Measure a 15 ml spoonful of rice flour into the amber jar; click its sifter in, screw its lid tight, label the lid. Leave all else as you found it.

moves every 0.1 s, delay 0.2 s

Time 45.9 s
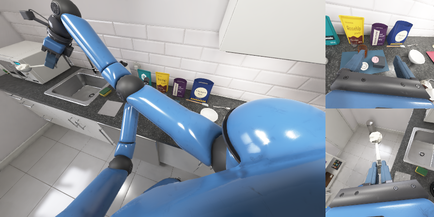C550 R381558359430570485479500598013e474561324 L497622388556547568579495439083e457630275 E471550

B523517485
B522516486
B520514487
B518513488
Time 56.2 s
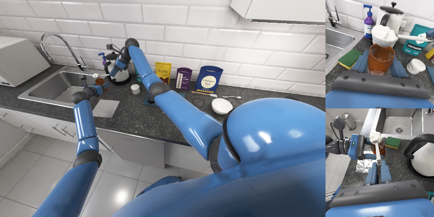C550 R418598404429570491488500599013e497582344 L395617406501532595600500499060e422623279 E471550

R500500499
hold
hold
hold
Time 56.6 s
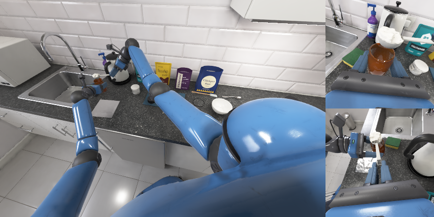C550 R418598404429570491488500599013e497582344 L393617405499534594600500502060e422622279 E471550

hold
R500499500
hold
R500499500
L500499499
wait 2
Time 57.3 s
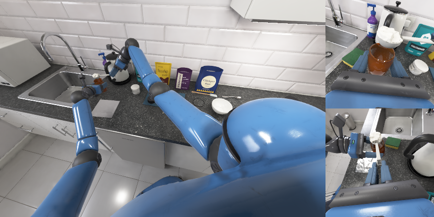C550 R418598404429570491488500599013e497582344 L393617405499534594600500501060e422622279 E471550

R500502500504500500500
R500504500509500500500
R500502501518499498500
R500498502527498496500
R500496503531498496500
